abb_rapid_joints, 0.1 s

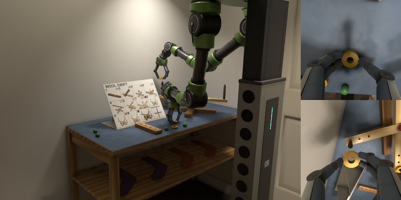R joints -5 46 68 12 -76 162, 771 -143 1066, 0 0 -100, -92 -40 0, 35, tips 0 -26 145, 12 25 147, -12 25 146. L joints -19 3 92 38 -82 108, 464 17 817, 0 0 -100, 0 -100 0, 35, tips 0 26 145, 12 -26 147, -12 -26 147. Torso joints 677. Base. Camera -791 1313 1351, 74 -64 -21, -65 -76 0
T_ROB_R: MoveAbsJ [-4.5,45.9,68.2,12.4,-75.6,162.2], vmax, fine, tool0;
T_ROB_R: g_MoveTo 34.5;
T_ROB_R: Set_thumb [0.0,-26.2,145.1];
T_ROB_R: Set_index [11.5,25.4,146.8];
T_ROB_R: Set_middle [-11.5,25.3,146.3];
T_ROB_L: MoveAbsJ [-19.2,3.4,92.1,37.8,-82.1,108.3], vmax, fine, tool0;
T_ROB_L: g_MoveTo 34.6;
T_ROB_L: Set_thumb [0.0,25.6,145.2];
T_ROB_L: Set_index [11.5,-26.3,146.6];
T_ROB_L: Set_middle [-11.5,-25.7,146.6];
Set_torso [677.3];
Set_base [0.0,0.0,0.0];

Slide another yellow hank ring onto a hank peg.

T_ROB_R: g_MoveTo 19.9;
T_ROB_R: Set_thumb [0.0,-17.1,143.0];
T_ROB_R: Set_index [11.5,16.4,143.8];
T_ROB_R: Set_middle [-11.5,19.2,145.0];
T_ROB_L: MoveAbsJ [-19.2,3.3,94.6,37.6,-84.0,109.9], vmax, fine, tool0;
T_ROB_L: g_MoveTo 19.4;
T_ROB_L: Set_thumb [0.0,16.0,143.0];
T_ROB_L: Set_index [11.5,-19.1,145.1];
T_ROB_L: Set_middle [-11.5,-18.1,145.0];
Set_base [0.0,-0.1,0.0];
